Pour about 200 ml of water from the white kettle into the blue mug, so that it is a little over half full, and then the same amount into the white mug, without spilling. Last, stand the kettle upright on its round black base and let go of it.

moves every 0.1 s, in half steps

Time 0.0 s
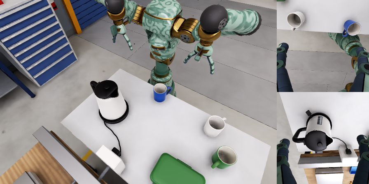C552 R472604393500600500579500439083t500451596i500549597e449573451 L543602351500600500421500561083t500550596i500451597e589584385

R499498504 L499498504
R499494504e493508492 L499494504e498504492
R501482504e481518481 L499482504e497506482
R501468504e480516475 L501468504e495492483
R499456504e486506475 L501456504e495472491
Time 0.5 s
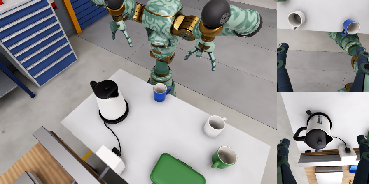C552 R472599393500600500579500439083t500450596i500549597e446575448 L543597351500600500421500561083t500550596i500451597e589584383

R499446504e492498475 L500444506e493456498
R499448504e497488478 L499446504e494452500
R499456504e499482484 L499454504e496454499
R501460504e500480485 L499460504e497458499
R501458504e502478487 L499456503e496456499
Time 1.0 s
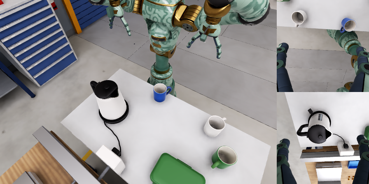C552 R473586393500600500579500439083t500450596i500549597e445571443 L543584351500600500421500561083t500550596i500451597e588572383

R499458504e501474491 L501458502e496458499
R497460505e503470495 L499458504e497460499
R499462504e501466497 L499462504e497460499
R499472503e499468498 L499472504e502464499
R499486503e497482499 L499486504e501478497
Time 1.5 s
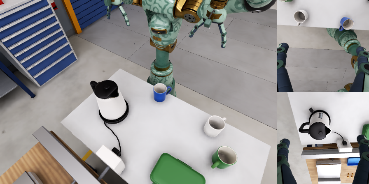C552 R472577393500600500579500439083t500450596i500549597e445563443 L543574351500600500421500561083t500550596i500451597e589561383

hold
hold
hold
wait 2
Lt500503499i500497499
Lt500510494i500490494
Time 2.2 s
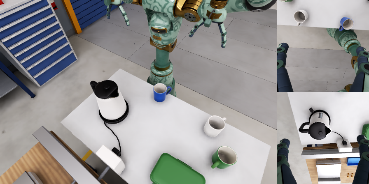C552 R472577393500600500579500439083t500450596i500549597e445562443 L543574351500600500421500561083t500550596i500450597e589560383

Lt500518488i500482488
Lt500519485i500480485
Lt500514488i500484487
hold
hold
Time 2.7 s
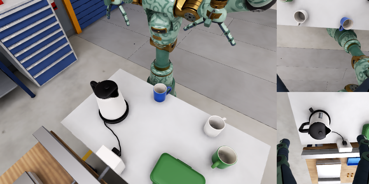C552 R472577393500600500579500439083t500450596i500549597e445562443 L543574351500600500421500561083t500572580i500428581e589560383

hold
R496510508502494506500t500502500i500497500e499496504 L506516500t500499501i500503503
R490522509503490510500t500512500i500488500e497492509 L515538493t500488510i500512510
R487532510503486516500t500511502i500491503e495492512 L524558488
R485540513504480520500t500522502i500468501e493494513 L527572485i500512508
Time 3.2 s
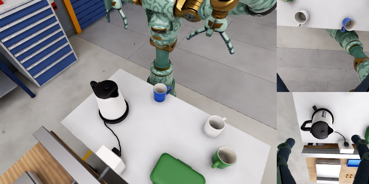C552 R470581394493600502583507445070t500460597i500541598e444561445 L546582349500600500421500561083t500564587i500435587e592566383

R479548515507476523500t500500499i500498499e494490514 L533584484t500495504i500503502
R478554515508476525500t500496498i500504497e496488514 L534592481t500496503i500505503
R478554517506474527500t500493498i500511497e500484513 L536596480i500503502
R476554518506474527500t500506500i500489498e503484510 L536596480
R476556518508474527500t500526498i500462491e499496504 L536596480
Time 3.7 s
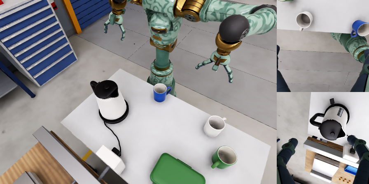C552 R464596397468595504589531467061t500463597i500535597e443557449 L555608343500600500421500561083t500558592i500442592e601580384

R476556516508474525500t500500499i500503500e497510497 L536596480
R478556515508476525500t500492499i500514500 L536596480
R478556517508476527500 L536594480
R478556517506474527500 L536594480
R476556516506474525500 L538596480
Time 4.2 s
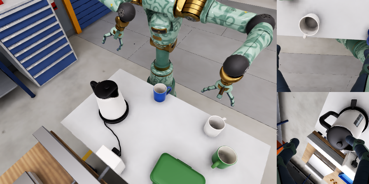C552 R457612401445583500583555492062t500463596i500535597e441560448 L565635336500600501421500561083t500558592i500443592e604589387

R476556516508474525500 L538594480
R476556518508474527500e499514490 L534592481e485510486
R478556517506474527500e503520482 L530580482498500501500e482512483
R478556515506474527500e502524480 L526566488e480510483
R476556518508474527500e498532482 L519548494
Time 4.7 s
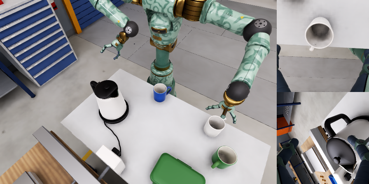C552 R451627404427567489566574515064t500462596i500537597e441566444 L574659330500600500421500561083t500558592i500443592e601592384

R476556518508476525500e498540482 L511532496
R476556518508476525500 L506516500
R476556518506474527500
R476556516506474527500
R476556516508474527500
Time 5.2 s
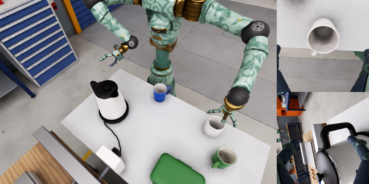C552 R444643408416549474539585534064t500462596i500537597e441576439 L576663329500600500421500561083t500558592i500443592e599592382

R476556516508474525500e505550484
R476556516508474525500e483574505
R476556518506474527500e464594532
R474556518506474527500e464594545
R474556517506474525500e472586551
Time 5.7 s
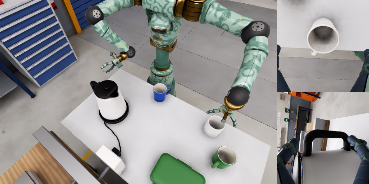C552 R437659411415530456507588547064t500462596i500537597e436597443 L576663330500600500421500561083t500558592i500443592e599592382

R476556516506474525500e480578550
R479554513508474527500e489570545
R481554506508474527500e497562539
R484550497506474527500e505552528
R488546489506474527500e512548517
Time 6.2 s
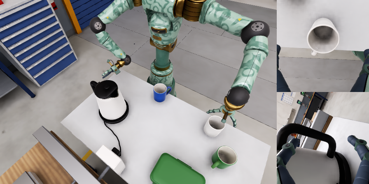C552 R431674413423513438473582551064t500462596i500537597e434615455 L576663330500600500421500561083t500558592i500443592e599593382

R493544479508474525500e516544512
R495542472508474525500e519542509
R497536476505478522500e519538509
R498528480503482518500e517530507
R500518485504486513500e514522504
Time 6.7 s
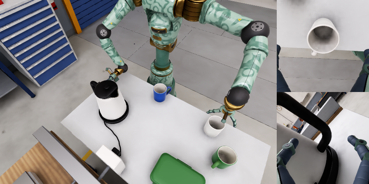C552 R430684406436502423446570546064t500462596i500537597e439626457 L576663330500600500421500561083t500558592i500443592e599593382

R499512490503490510500e509514501
R499506496
hold
hold
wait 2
R499498504 L499496504
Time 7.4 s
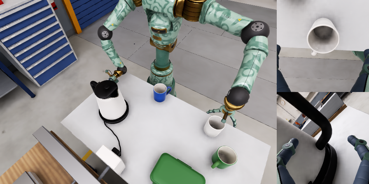C552 R430686404440500420441567545064t500462596i500537597e440628458 L576663330500600500421500561083t500558592i500443592e599593382

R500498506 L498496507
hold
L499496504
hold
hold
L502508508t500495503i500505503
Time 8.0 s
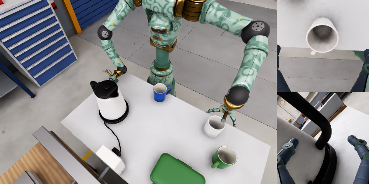C552 R430686404440500420441567545064t500462596i500537597e439628458 L576663330500600500421500561083t500558592i500443592e600593383

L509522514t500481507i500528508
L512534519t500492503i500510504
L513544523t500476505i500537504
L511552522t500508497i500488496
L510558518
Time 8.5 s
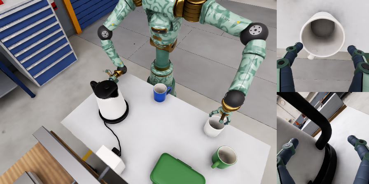C552 R431686404440500420441567545064t500462596i500537597e440628458 L579675335500600500421500561069t500543598i500463599e600595383

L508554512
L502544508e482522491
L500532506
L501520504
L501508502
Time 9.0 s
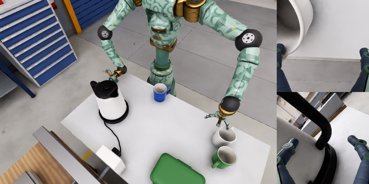C552 R430686404440500420441567545064t500462596i500537597e440628458 L580685335500600500421500561083t500554594i500446594e596599380

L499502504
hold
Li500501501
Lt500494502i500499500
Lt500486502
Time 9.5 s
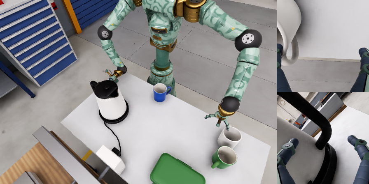C552 R430686404440500420441567545064t500462596i500537597e440628458 L580686336500600500421500561083t500551595i500444593e595599380

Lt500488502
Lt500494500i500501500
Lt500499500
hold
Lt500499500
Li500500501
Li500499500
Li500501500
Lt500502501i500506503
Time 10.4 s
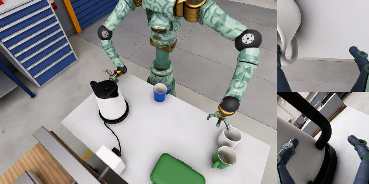C552 R430686404440500420441567545064t500462596i500537597e440628458 L580686336500600500421500561083t500540596i500443592e595599380

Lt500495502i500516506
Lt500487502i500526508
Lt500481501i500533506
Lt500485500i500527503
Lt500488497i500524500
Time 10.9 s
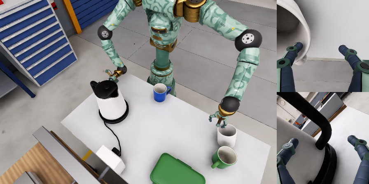C552 R430686404440500420441567545064t500462596i500537597e440628458 L580686336500600500421500561041t500524598i500473601e595599380

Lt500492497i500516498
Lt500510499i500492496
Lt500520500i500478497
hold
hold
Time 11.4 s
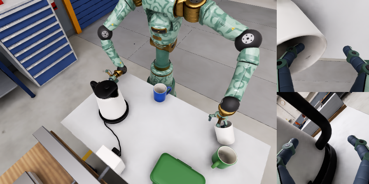C552 R430686404440500420441567545064t500462596i500537597e440628458 L580686336500600500421500561056t500535597i500468598e595599380

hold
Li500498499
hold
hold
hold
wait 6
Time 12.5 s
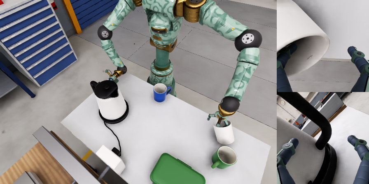C552 R430686404440500420441567545064t500462596i500537597e440628458 L580686336500600500421500561065t500538596i500462597e595599380

hold
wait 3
L500498500
L501498497
L503498495
L503496495
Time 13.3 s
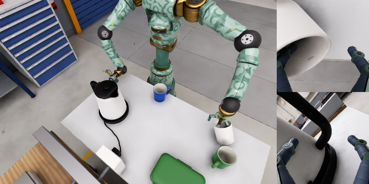C552 R430686404440500420441567545064t500462596i500537597e440628458 L580686335500600500421500561065t500538596i500462597e595600379

L503496495
L505498494
L505498494
L502498493
L502498493
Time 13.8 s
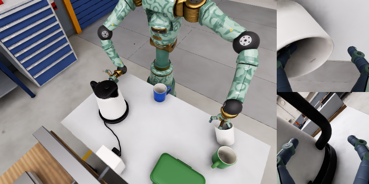C552 R430686404440500420441567545064t500462596i500537597e440628458 L581686332500600500421500561065t500538596i500462597e593601379

L505496494
L505496494
L505498494
L503498495
L501498496
